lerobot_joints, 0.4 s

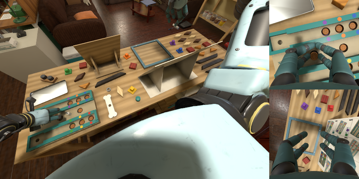R joints -43 134 30 62 -73 84 -10, 543 -530 292, 6 -34 -94, -98 -17 0, 32, tips 19 -24 131, 19 24 131, -19 24 131, -19 -24 131. L joints 104 89 -124 133 -119 53 -56, 418 292 72, 41 -13 -90, -30 -95 0, 0, tips 19 9 128, 19 -6 127, -19 -17 131, -19 18 131. Torso joints 776. Base. Camera 110 -31 558, 43 -23 -88, -47 -88 0
{"right_j1.pos": -42.7, "right_j2.pos": 133.9, "right_j3.pos": 30.4, "right_j4.pos": 61.7, "right_j5.pos": -72.9, "right_j6.pos": 83.7, "right_j7.pos": -10.3, "right_grip.pos": 29, "right_thumb_x.pos": 18.6, "right_thumb_y.pos": -24.5, "right_thumb_z.pos": 131.1, "right_index_x.pos": 18.6, "right_index_y.pos": 24.1, "right_index_z.pos": 131.0, "right_middle_x.pos": -18.6, "right_middle_y.pos": 24.1, "right_middle_z.pos": 131.0, "right_ring_x.pos": -18.6, "right_ring_y.pos": -24.1, "right_ring_z.pos": 131.0, "left_j1.pos": 104.3, "left_j2.pos": 89.2, "left_j3.pos": -124.4, "left_j4.pos": 133.0, "left_j5.pos": -118.7, "left_j6.pos": 53.2, "left_j7.pos": -55.5, "left_grip.pos": 0, "left_thumb_x.pos": 18.6, "left_thumb_y.pos": 9.4, "left_thumb_z.pos": 128.4, "left_index_x.pos": 18.6, "left_index_y.pos": -5.7, "left_index_z.pos": 127.0, "left_middle_x.pos": -18.6, "left_middle_y.pos": -17.4, "left_middle_z.pos": 130.6, "left_ring_x.pos": -18.6, "left_ring_y.pos": 17.7, "left_ring_z.pos": 130.6, "t1.pos": 775.9, "forward.pos": 0.0, "left.pos": 0.0, "turn_left.pos": 0.0}

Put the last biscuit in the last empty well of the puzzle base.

{"right_j1.pos": -42.6, "right_j2.pos": 133.8, "right_j3.pos": 30.4, "right_j4.pos": 61.9, "right_j5.pos": -73.0, "right_j6.pos": 83.6, "right_j7.pos": -10.2, "right_grip.pos": 29, "right_thumb_x.pos": 18.6, "right_thumb_y.pos": -25.0, "right_thumb_z.pos": 130.9, "right_index_x.pos": 18.6, "right_index_y.pos": 24.4, "right_index_z.pos": 131.1, "right_middle_x.pos": -18.6, "right_middle_y.pos": 24.4, "right_middle_z.pos": 131.1, "right_ring_x.pos": -18.6, "right_ring_y.pos": -24.4, "right_ring_z.pos": 131.1, "left_j1.pos": 103.8, "left_j2.pos": 89.8, "left_j3.pos": -124.7, "left_j4.pos": 133.5, "left_j5.pos": -119.3, "left_j6.pos": 53.0, "left_j7.pos": -56.2, "left_grip.pos": 0, "left_thumb_x.pos": 18.5, "left_thumb_y.pos": 9.9, "left_thumb_z.pos": 128.2, "left_index_x.pos": 18.6, "left_index_y.pos": -5.1, "left_index_z.pos": 126.7, "left_middle_x.pos": -18.6, "left_middle_y.pos": -5.4, "left_middle_z.pos": 126.8, "left_ring_x.pos": -18.6, "left_ring_y.pos": 5.8, "left_ring_z.pos": 126.8, "t1.pos": 775.9, "forward.pos": 0.0, "left.pos": -0.1, "turn_left.pos": 0.0}
